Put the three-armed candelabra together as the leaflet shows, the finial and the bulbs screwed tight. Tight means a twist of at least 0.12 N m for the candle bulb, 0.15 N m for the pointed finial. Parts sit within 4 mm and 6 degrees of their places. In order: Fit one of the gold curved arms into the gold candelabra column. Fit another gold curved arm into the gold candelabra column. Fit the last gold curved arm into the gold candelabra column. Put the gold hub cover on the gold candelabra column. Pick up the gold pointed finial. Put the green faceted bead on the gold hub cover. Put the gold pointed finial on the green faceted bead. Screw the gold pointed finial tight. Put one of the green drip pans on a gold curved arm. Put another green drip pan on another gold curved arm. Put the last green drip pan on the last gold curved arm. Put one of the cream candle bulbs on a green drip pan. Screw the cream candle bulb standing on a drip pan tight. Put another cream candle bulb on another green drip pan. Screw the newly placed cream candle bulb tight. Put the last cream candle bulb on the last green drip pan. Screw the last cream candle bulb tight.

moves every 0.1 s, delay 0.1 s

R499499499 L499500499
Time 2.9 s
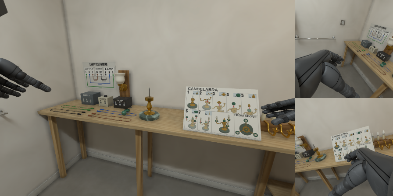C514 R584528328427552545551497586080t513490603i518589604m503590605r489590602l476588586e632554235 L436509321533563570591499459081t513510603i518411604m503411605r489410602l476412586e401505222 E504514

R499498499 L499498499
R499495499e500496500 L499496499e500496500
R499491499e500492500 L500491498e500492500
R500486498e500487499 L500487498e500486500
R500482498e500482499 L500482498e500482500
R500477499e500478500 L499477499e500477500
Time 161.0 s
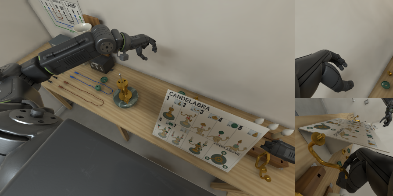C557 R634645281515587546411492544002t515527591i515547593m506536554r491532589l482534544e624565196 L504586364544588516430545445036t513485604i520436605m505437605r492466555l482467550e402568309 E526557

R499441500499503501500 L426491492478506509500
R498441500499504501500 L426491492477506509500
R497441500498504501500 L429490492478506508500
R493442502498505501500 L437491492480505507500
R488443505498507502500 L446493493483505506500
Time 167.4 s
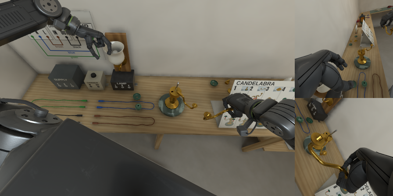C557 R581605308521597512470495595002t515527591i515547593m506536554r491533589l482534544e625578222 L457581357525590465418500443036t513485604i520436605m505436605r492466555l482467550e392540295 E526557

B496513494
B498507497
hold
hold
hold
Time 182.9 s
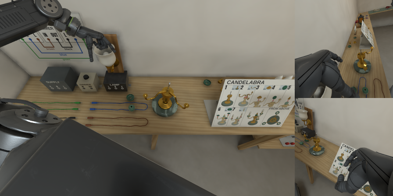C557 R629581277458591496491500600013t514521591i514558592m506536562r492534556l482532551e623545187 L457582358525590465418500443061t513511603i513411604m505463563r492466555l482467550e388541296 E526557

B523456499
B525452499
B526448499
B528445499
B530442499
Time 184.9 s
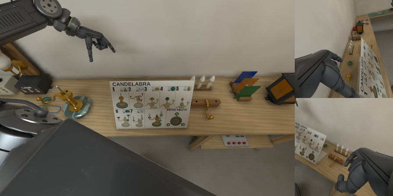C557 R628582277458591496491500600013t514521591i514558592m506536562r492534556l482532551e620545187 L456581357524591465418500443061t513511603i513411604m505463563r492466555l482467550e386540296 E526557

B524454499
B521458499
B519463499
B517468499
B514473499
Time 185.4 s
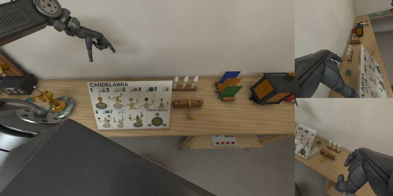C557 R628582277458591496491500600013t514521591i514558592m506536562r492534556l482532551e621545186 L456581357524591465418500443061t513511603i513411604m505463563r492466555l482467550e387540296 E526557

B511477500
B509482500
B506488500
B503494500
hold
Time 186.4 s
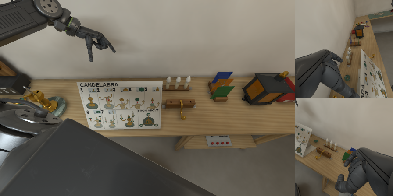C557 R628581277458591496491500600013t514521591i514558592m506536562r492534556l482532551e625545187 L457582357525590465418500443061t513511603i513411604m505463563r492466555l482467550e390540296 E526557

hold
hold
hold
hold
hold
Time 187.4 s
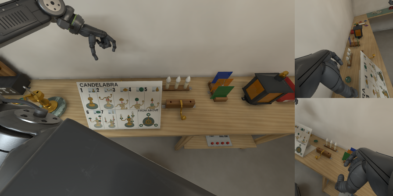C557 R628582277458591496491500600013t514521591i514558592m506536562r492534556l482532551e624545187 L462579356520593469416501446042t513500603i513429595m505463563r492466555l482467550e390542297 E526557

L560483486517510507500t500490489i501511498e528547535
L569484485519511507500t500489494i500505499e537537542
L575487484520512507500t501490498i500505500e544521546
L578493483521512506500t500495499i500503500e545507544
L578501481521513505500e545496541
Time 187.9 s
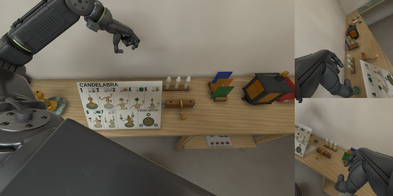C557 R628581277458591496491500600013t514521591i514558592m506536562r492534556l482532551e624545187 L487574352507599490408502460019t514483591i514440591m505463563r492466555l482467550e401558311 E526557

L576511481521513505500i500502500e549497538
L574519481520512504500t500499500e552505534
L571528482519512503500t501497500e555515529
L568534483518511502500t501500500i500502499e555522523
L564542484517511501500t501495499i501506498m500500498r500500499l500500499e554524517
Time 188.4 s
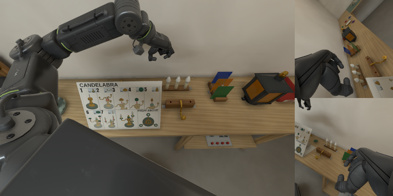C557 R628582277458591496491500600013t514521591i514558592m506536562r492534556l482532551e624545186 L517580347500599517403504477016t514481590i514442592m505463563r492466555l482467550e421559327 E526557

L559547484517510501500t500499500i500501500m500500499r500501500l500500501e551527511
L551553486515509501500t500494499i500504499m500500499r500500499l500500499e545531504
L544556487513508501500t500500501i499497501m500500501r500500501l500500501
L536560489511507500500
L529563491510507500500
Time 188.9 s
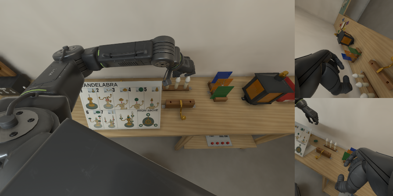C557 R628582277458591496491500600013t514521591i514558592m506536562r492534556l482532551e623545186 L540599342501593537401505490011t514477590i515445591m505464562r492466555l482467550e441570331 E526557

L522565493508505500500e517540485
L516565495507504500500i500499500
L512565495505503500500
L510565496505503500500
L509566496505503500500
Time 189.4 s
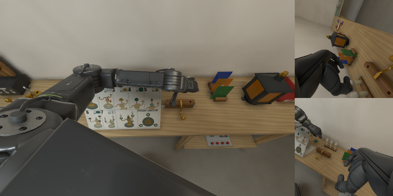C557 R628582277458591496491500600013t514521591i514558592m506536562r492534556l482532551e624545186 L549623341504588547400506497014t514479591i514442591m505464562r492466556l482467550e449584326 E526557

L509565496505503499500
L507560496504503500500
L506554496503503500500
L504544497503502500500
L502534497502502500500
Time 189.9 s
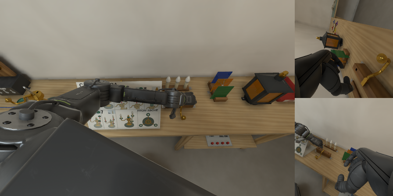C557 R628582277458591496491500600013t514521591i514558592m506536562r492534556l482532551e624545186 L554646340506585552400506501014t514479591i514442591m505464562r492466556l482467550e454595319 E526557

L499522498
hold
hold
hold
hold
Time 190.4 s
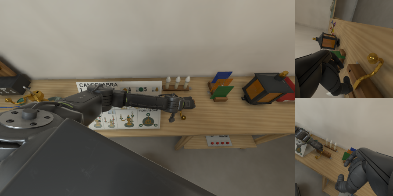C557 R628582277458591496491500600013t514521591i514558592m506536562r492534556l482532551e624545186 L555653340507585553400506503014t514479591i514442591m505464562r492466556l482467550e456599316 E526557

hold
hold
hold
L497500500
L497500501
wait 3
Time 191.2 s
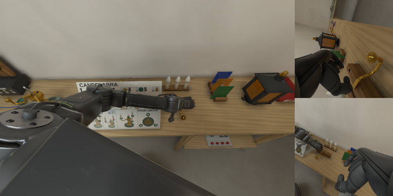C557 R628582277458591496491500600013t514521591i514558592m506536562r492534556l482532551e624545186 L554653340506585553400506503014t514479591i514442591m505464562r492466556l482467550e456599316 E526557

hold
L498504503501499500500
L498509507503499499500
L497517511504498499500
L497522514505498499500
L498523516
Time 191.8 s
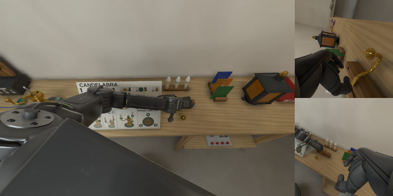C557 R628582277458591496491500600013t514521591i514558592m506536562r492534556l482532551e624545186 L554656342506583555400506502014t514479591i514442591m505464562r492466556l482467550e456600315 E526557

L499522516503499499500
L499520514
L499517512
L499514510
L500511508
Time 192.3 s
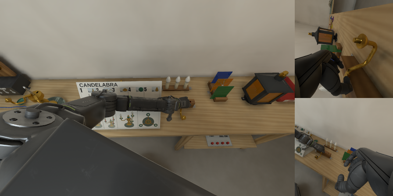C557 R628582277458591496491500600013t514521591i514558592m506536562r492534556l482532551e623545186 L554665348506581558400507501014t514479591i514442591m505464562r492466556l482467550e459603312 E526557

hold
L499503502
hold
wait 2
Lt500495500i500505500
hold
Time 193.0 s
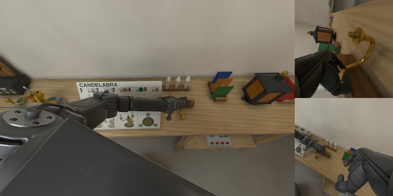C557 R628582277458591496491500600013t514521591i514558592m506536562r492534556l482532551e624545186 L554668350506581558400507501014t514479591i514442591m505464562r492466556l482467550e461603311 E526557

hold
Li500505500
Li500505500
Lt500499500i500505500
Lt501498500i501505500
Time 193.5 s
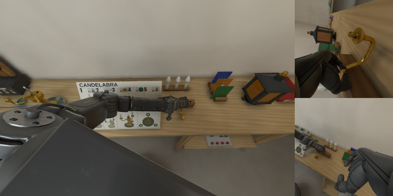C557 R628582277458591496491500600013t514521591i514558592m506536562r492534556l482532551e623545186 L554668350506581558400507501005t514474591i515449592m505464562r492466556l482467550e461603311 E526557

Lt500497500i500500499
Lt500501499i500501499
L498500499t500496497i501506496m500500499r500500498l500500499
Lt501491495i502512494m500500497l500500498
Lt502487493i503514492r500500497l501500498
Lm500500497l501500498
Lt502486493i503514491m500500497r500500498l501500498
Lr500500498
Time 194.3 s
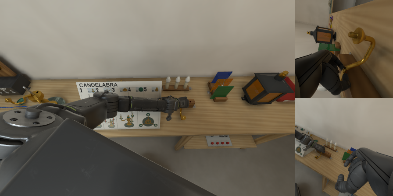C557 R628582277458591496491500600013t514521591i514558592m506536562r492534556l482532551e623545186 L554668350506581558400507501002t514472590i515451592m505463559r492466553l483467548e461603311 E526557

Lm500500497r500500498l500500498
Lr500500498l500500498
hold
Lt502487493m500500498r499500505
Lm500500499
Lr499500505
Lr499499505
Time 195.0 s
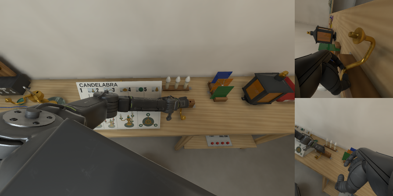C557 R628582277458591496491500600013t514521591i514558592m506536562r492534556l482532551e623545186 L554668350506581558400507501002t514472590i516451592m505463554r491467554l482467545e461603311 E526557

Lr500499506
hold
Lr500498506
Lr500498506
hold
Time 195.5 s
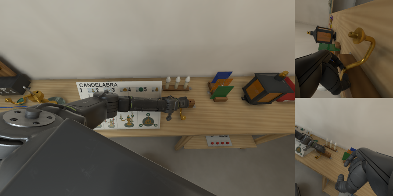C557 R628582277458591496491500600013t514521591i514558592m506536562r492534556l482532551e623545186 L554668350506581558400507501002t514472590i516451592m505463554r491466562l482467545e461603311 E526557

hold
Lr500504500
hold
Lr500503501
Lr501502502
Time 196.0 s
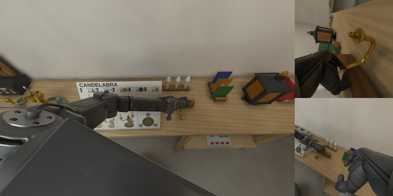C557 R628582277458591496491500600013t514521591i514558592m506536562r492534556l482532551e623545186 L554668350506581558400507501002t514472590i516451592m505463554r491466566l483467545e461603311 E526557

Lr501501503
Lr500501503
Lr500501503
hold
hold
Lr500500503
Lr500500503
Lr500500503
Lr500500503
Lr500500503
Lr500500503
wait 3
Lr500500503
hold
Lr500500503
Lr500499503
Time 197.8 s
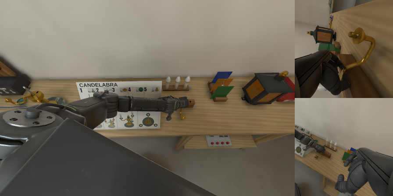C557 R628582277458591496491500600013t514521591i514558592m506536562r492534556l482532551e623545186 L554668350506581558400507501002t514472590i516451592m505463554r492469582l483467545e461603311 E526557

Lr500499503
Lr500499503
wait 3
L498495499
L498491499e499494507
L498487499
L498483499
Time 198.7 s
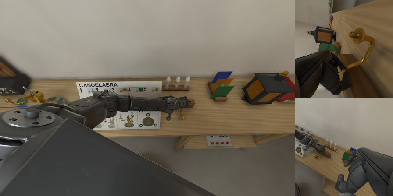C557 R628582277458591496491500600013t514521591i514558592m506536562r492534556l482532551e623545186 L554667350506581558400507501002t515472590i516452592m505463554r492469585l483467545e461603311 E526557

L499479499
L499476501
L499475500
L499478500i501509495r500499503
L499483499
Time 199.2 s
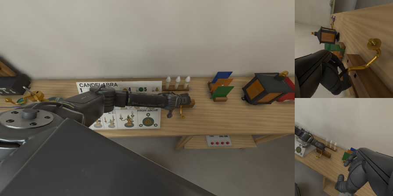C557 R628582277458591496491500600013t514521591i514558592m506536562r492534556l482532551e624545186 L554658350506581558400507501002t515472591i516452592m505463554r492469584l483467545e458599315 E526557

Lr499499503
Lr499498504
hold
Li502508496r500497504
hold
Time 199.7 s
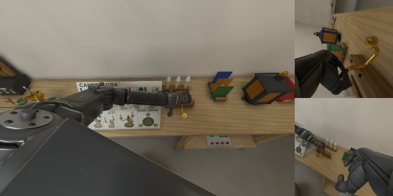C557 R628582277458591496491500600013t514521591i514558592m506536562r492534556l482532551e623545186 L554655350506581558400507501002t515472591i515451592m505463554r491468587l483467545e457598317 E526557

Lr501495505
Lr500494505
Lr500493505
Li501508496r501493505
hold
